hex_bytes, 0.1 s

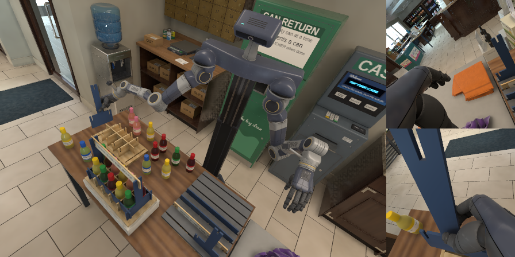R -494 839 986, -33 59 -73, -77 27 57, 1, tips 15 40 124, 24 56 125, 6 57 124, -10 43 56, -22 41 51. L 495 666 372, -11 97 -22, 44 24 86, 96, tips 15 12 123, 21 -106 124, 4 -106 125, -13 -107 122, -28 -104 102. Base. Camera 1013, 11 67 73, 99 -15 0

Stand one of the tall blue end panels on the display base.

78982B862800800800FFF800800800800800800800800800800800800800800800800800800800800800000800800800800800800800800800800800800800800800800800800
